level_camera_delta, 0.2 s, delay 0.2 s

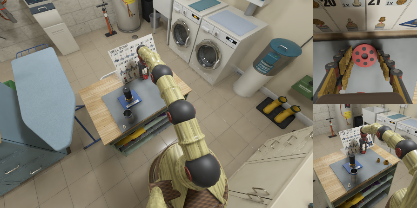R -102 899 811, 0 100 1, 82 -1 58, 52. Camera 1732, 0 87 49, 100 0 0

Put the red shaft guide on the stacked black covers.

R489462477500500500492
